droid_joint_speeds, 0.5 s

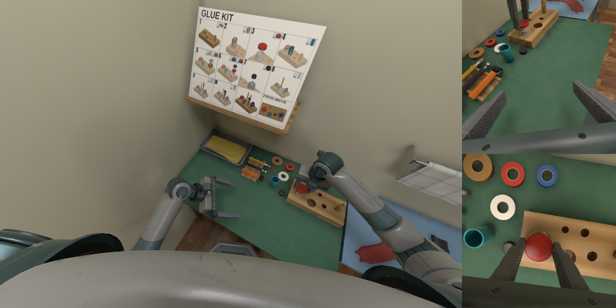R joints 16 42 -34 119 38 -100 66, 468 -305 84, 11 -4 -99, -39 -92 0, 51. L joints -10 14 -17 128 50 -82 -49, 364 14 119, 15 -75 -65, -98 -19 0, 127. Torso joints 855. Base. Head 6 54. Camera 125 7 800, 58 6 -81, 10 -100 0

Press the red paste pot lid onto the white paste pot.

[-0.01, -0.01, -0.01, -0.03, -0.02, 0.03, -0.01, 0.67, 0.00, 0.00, 0.00, 0.00, 0.00, 0.00, 0.00, 0.01, -0.001, 0.000, 0.000, 0.000, 0.00, 0.00]
